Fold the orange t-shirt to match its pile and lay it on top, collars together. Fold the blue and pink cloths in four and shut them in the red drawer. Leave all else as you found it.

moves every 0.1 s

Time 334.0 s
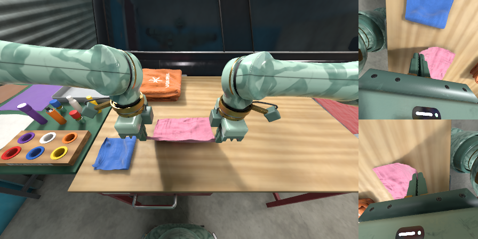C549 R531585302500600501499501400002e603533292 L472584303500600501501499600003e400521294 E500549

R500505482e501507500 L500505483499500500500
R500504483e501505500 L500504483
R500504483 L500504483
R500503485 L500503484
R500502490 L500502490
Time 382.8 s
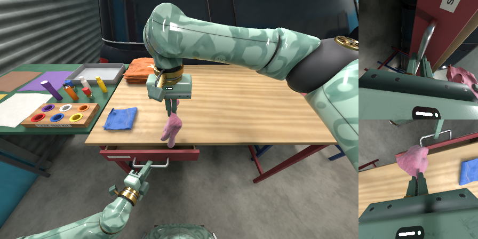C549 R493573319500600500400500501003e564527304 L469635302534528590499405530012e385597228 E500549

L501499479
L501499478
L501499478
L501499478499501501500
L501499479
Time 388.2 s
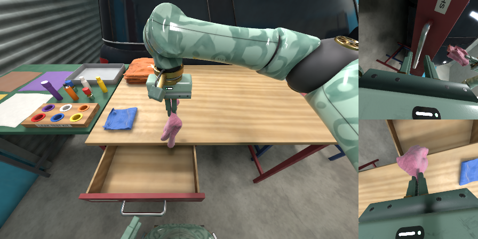C549 R493573320500600500400500501003e564527305 L465632253535530589500405531030e380585205 E500549

hold
hold
hold
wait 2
L500499500
R500500500 L500497500
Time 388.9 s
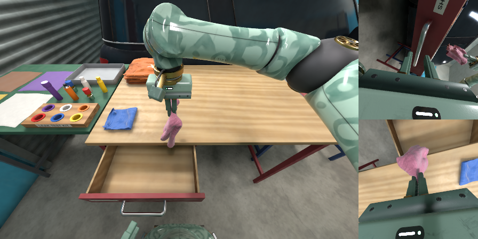C549 R493573320500600500400500501003e564527305 L464631251535529589500405531030e379585204 E500549

Re500499498 L500494500e500493495
Re500498497 L500491499e501489491
R500500499e500497496 L500488499501500500500e501486490
Re500498496 L500486499e501485491
Re500497495 L500484500e501483491
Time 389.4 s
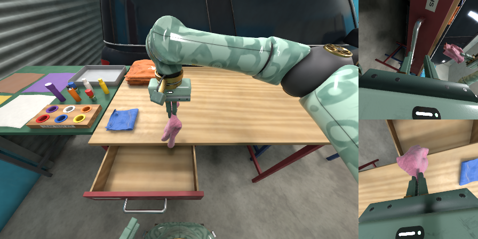C549 R493578322500600500400500501003e564531306 L464631254534528589500405530030e380584203 E500549

Re500496494 L500482499e501481491
Re499495494 L500481499e501479490
Re499495493 L500479500e501478490
Re499495493 L501478500e501478490
Re499494493 L501478500e501478491
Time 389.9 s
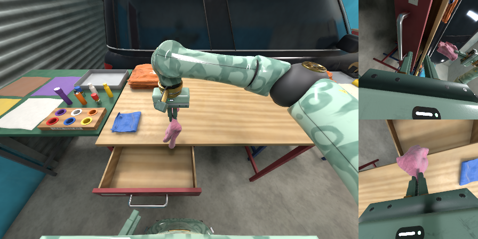C549 R493589327500600500400500501003e563539307 L464632259534528589500405530030e380584203 E500549

Re499493493 L500478499e501478491
Re499493493 L500478500e500478491
Re499494493 L500478500e501478491
Re498494493 L500479500e501479491
R501499499e499493493 L500481499e502480491
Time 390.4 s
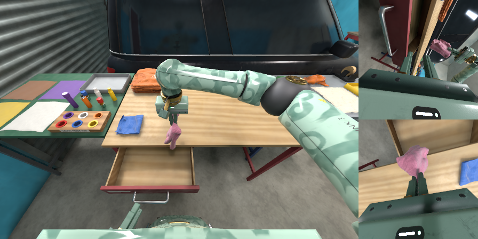C549 R493600332500600500400500501003e562547308 L464632264534529589500405530030e381584203 E500549

Re499494494 L500483499e502482492
Re499495495 L500486499e501485493
Re498496496 L500488500e501488493
R500499500e499496497 L500490500e501490494
Re499496498 L501492500e501492494
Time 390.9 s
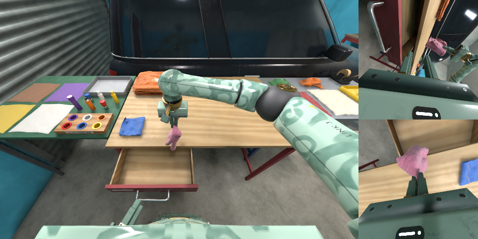C549 R494608334500600500400500501003e561551308 L464632266534529589500405530030e382584202 E500549

Le502496494
hold
hold
L499499500499500500500
hold
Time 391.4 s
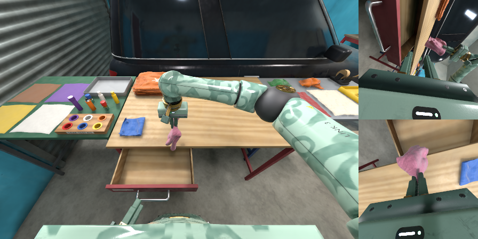C549 R494609335500600500400500501003e561552308 L464632266534529589500405531030e382584201 E500549

hold
R500499499 L492503515499500500500
L482506531498500500500
R500500499 L477508539497501500500
R500500499 L477508538497500500500
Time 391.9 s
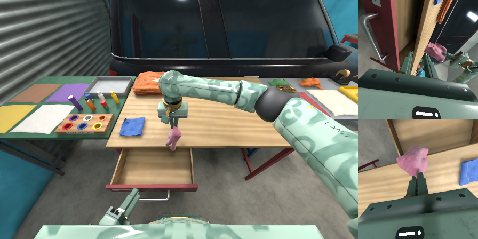C549 R494609334500600500400500501003e561552308 L459634277535532588500406534030e379583207 E500549

R500499498 L478506538497500500500
R500499497 L479506538496500500500
R499500496 L480505538494499500500
R499501496 L481504538491498500503
R499501495 L483502538490498500500
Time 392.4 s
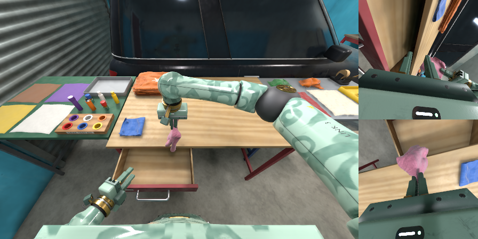C549 R493609333500600500400500501003e562552308 L448638297534540585499409543033e374581218 E500549

R498501494 L484501539490497499500
R498502493 L485500537490497499500
R497502493 L486499535489497499503
R496502493 L489499531488496499500
R495502492 L491498528487493498500
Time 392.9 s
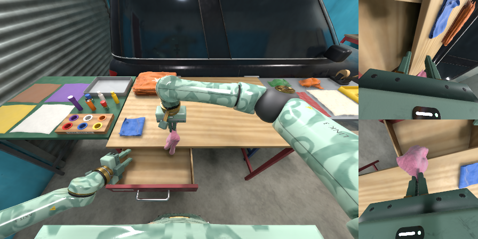C549 R492610330500600500400500501003e561553308 L441638317531554578495419558036e371579234 E500549

R494503491 L493497525487492497500
R494504490 L495496523487492497504
R493504490 L496496523487492497500
R494504491 L496496523487492497500
R494504491 L496496521487492496500
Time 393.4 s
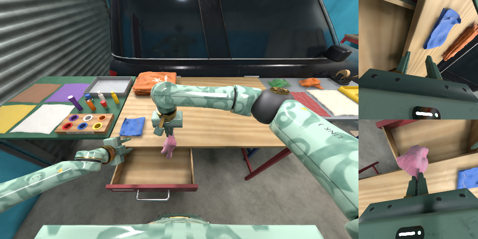C549 R488612325500600500400500501003e559554308 L438636330523570567482435574040e372578247 E500549

R493504491 L497496520487492496504
R492505491 L498496518488490496500
R492505492 L499497515489489496500e509502521
R492506492 L500497513490488497500
R492506492 L501497513491488497500
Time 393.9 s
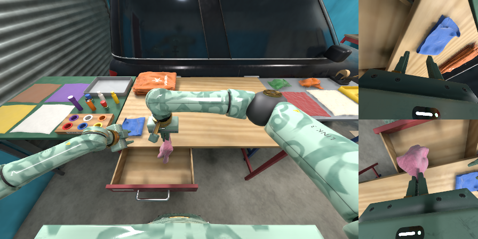C549 R484615321500600500400500501003e556555308 L437635339518582555465453581044e376579258 E500549

R491507492 L502497512491488496500
R491506492 L501497512490489496504
R491506492 L501497512490489497500
R491506492 L501496513491488497500
R491506492 L501497513491488496500
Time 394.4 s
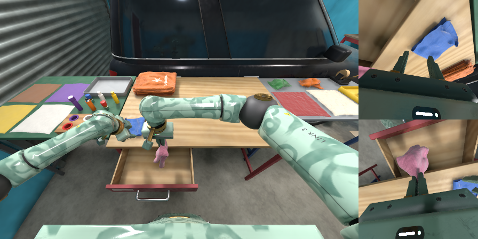C549 R480619317500600500400500501003e551558307 L438634345513589544447468579048e383581268 E500549

R492507492 L501497512491489496500
R492507493 L501497512490489497500
R492507494 L501497512490488497503
R492508494 L502498511492487498500
R493509495 L502499509493485500500
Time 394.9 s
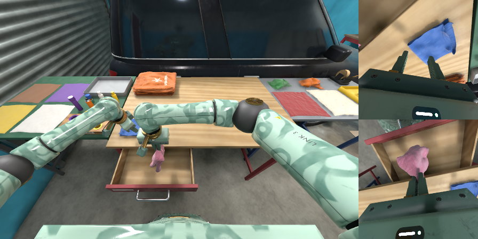C549 R475623314500600500400500501003e547560305 L438633352510595530428486568051e390581277 E500549

R493509496 L502499508493485501500
R494509497 L502499509492485501500
R494510497 L502499509492485500500
R494511497 L503499508493485500503
R494510497e494511495 L503499508493485501500
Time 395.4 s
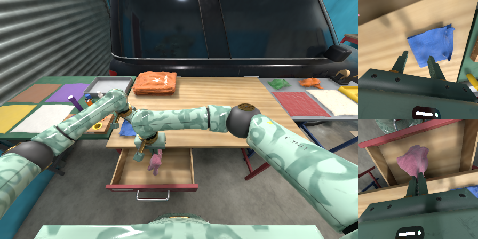C549 R472629312500600500400500501003e543564304 L440633357502598518412494547054e399579286 E500549

R494510497 L503499508493485501500
R494511498 L503500508492485500500
R494513498 L502501508493485500500
R493516498 L502502509495484501500
R494519499 L502502509496483501503
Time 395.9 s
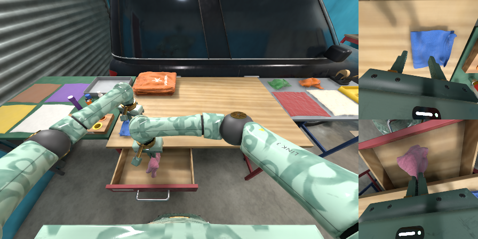C549 R468635311500600500400500501003e539569301 L441633362498600505402497521054e409576294 E500549

R494521499 L502503509497483501500
R494520499 L502503509498485501500
R497513500 L501502505499491501500
L500500502500496500500
R500500499
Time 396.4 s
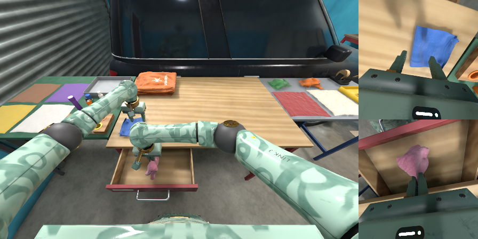C549 R466644311500600500400500501003e536573298 L442634365496600500400496500057e415575298 E500549

L500500499500500500500
hold
hold
hold
hold
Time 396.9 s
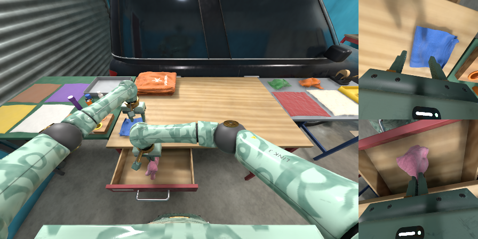C549 R466644311500600500400500501003e536573298 L442635365496600500400496500057e415575298 E500549

hold
hold
hold
R502504500
R504509500
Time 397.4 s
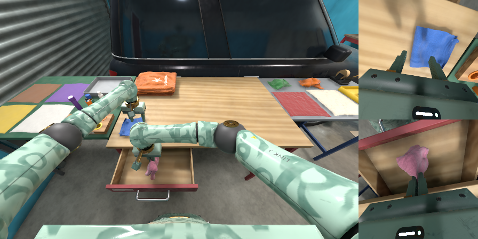C549 R466644311500600500400500501003e536574298 L442635365496600500400496500057e415575298 E500549

R507509500
R509507499501500501500
R510506499
R509505499500500501500
R509505500
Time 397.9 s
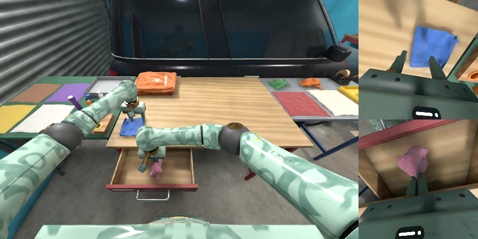C549 R471648311499600501400499501003e541576298 L442635365496600500400496500057e415575298 E500549

R509505500
R509506500500500501500
R509507500
R509507499
R509507499
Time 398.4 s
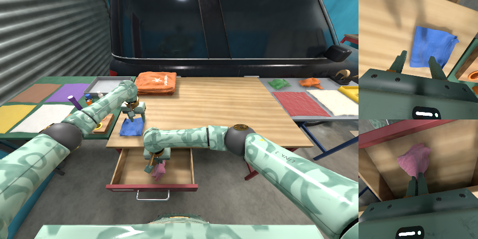C549 R475652311498600501400498501003e546578298 L442635365496600500400496500057e415575298 E500549

R509507499500500501500
R510507500
R509507500
R509507499500499501500
R510508499
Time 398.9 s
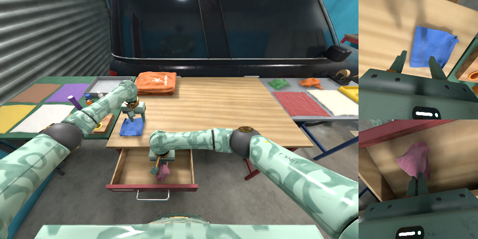C549 R480656311497600500400497500003e550580297 L442635365496600500400496500057e415575298 E500549

R511509500500500501500
R511509500500500502500
R510509500500500502500
R510509499500500502500
R511510499
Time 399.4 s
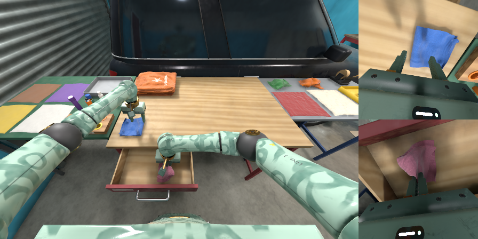C549 R485661311494600500400494500003e556583296 L442635365496600500400496500057e415575298 E500549

R511509499500500502500
R510508500
R509508500500500502500
R509509499
R509509499500500502500
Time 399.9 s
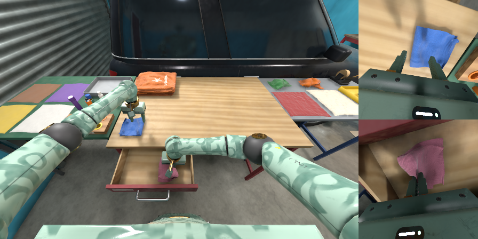C549 R491666311491600500400491500003e562586294 L442635365496600500400496500057e415575298 E500549

R510509500
R510508500500500502500
R511508500500500502500
R510508499500501503500
R509508499500500503500
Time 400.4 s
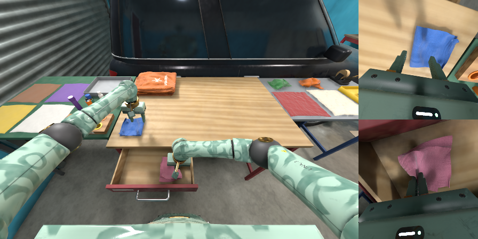C549 R496670311488599500401488501003e567588292 L442635365496600500400496500057e415575298 E500549

R506505500
hold
hold
hold
R501501499
R503503499500500500510
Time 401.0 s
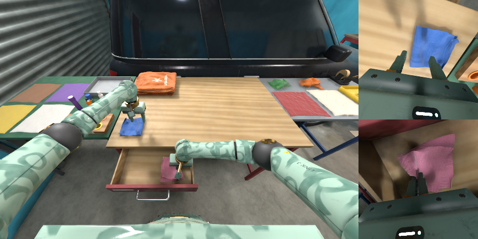C549 R498672311486599500401486500003e569589291 L442635365496600500400496500057e415575298 E500549

R503503500
R502502500500500500514
R502500500
R503499500
R506498500500500498500
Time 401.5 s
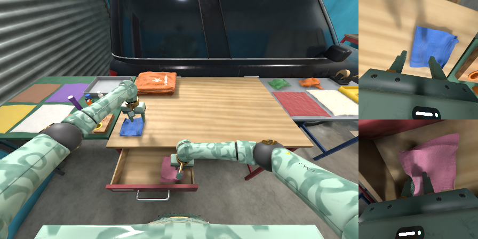C549 R499673311486599500401486500020e570589291 L442635365496600500400496500057e415575298 E500549

R508497499500500496500
R509495499500500494500
R509494500500500494500
R508491500500500494500
R507487500500500495500
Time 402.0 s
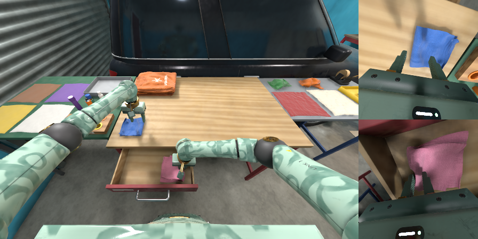C549 R504670311495600500400495500020e570587293 L442635365496600500400496500057e415575298 E500549

R504481499500500496500
R501475500500501497504
R497467499e501481513
R494460498500500499505
R494455496
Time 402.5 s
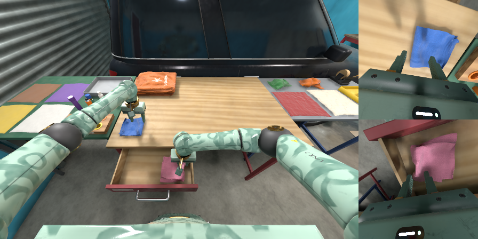C549 R503655310500600501400500501029e572578298 L442635365496600500400496500057e415575298 E500549

R496456495
R498472496
R499489498
hold
hold
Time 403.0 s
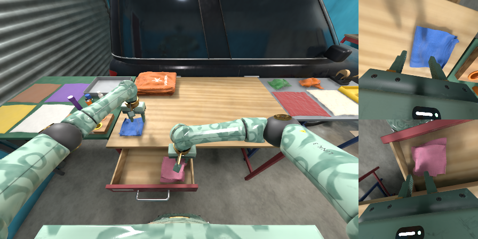C549 R502643309500600500400500501029e573571301 L442634365496600500400496500057e415575298 E500549

R492506502504500500503
R484512505508500500504
R481515507509500500500
R482516509510500500500
R484516509510500500500
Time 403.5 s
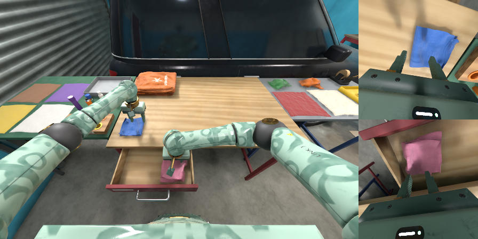C549 R495649312501599512400500501033e565575300 L442634365496600500400496500057e415575298 E500549

R485517509510500500504
R485518509510500501500
R486518510510500501500
R486518510510499500500
R487517509509499500500
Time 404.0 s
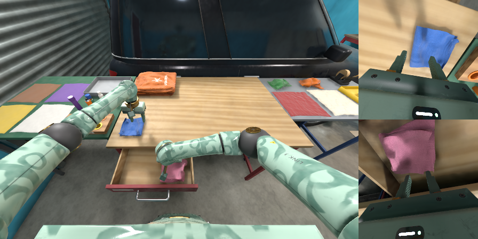C549 R487659318501596529400500501037e556582297 L442634365496600500400496500057e415575298 E500549

R492511506506500500500
R498503502503500501503
R500500500
hold
hold
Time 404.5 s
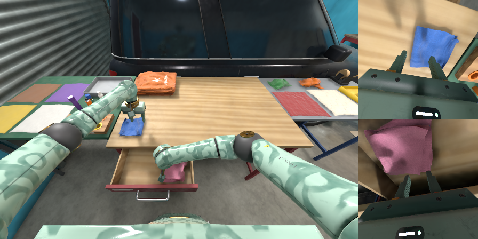C549 R485662319500594534400500500040e553584296 L442634365496600500400496500057e415575298 E500549

hold
R500505501496503504496
R499510503492506509492
R499513504490507511500
R499513504491506511500
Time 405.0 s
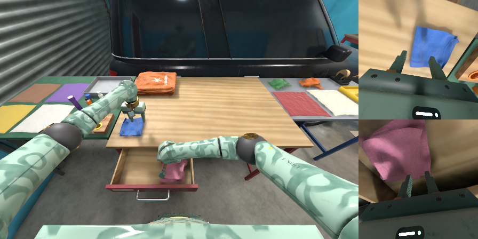C549 R485666320491597524401489509032e556585295 L442634365496600500400496500057e415575298 E500549

R499515503494504507500
R500516503
R500513502
R500510501500499500497
R500506500
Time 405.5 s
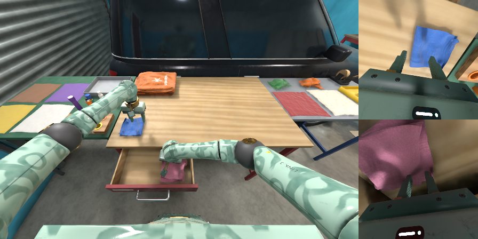C549 R485673322487597521402485511029e555588292 L442634365496600500400496500057e415575298 E500549

R500503499
R500501499
hold
hold
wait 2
R500501500500502494500
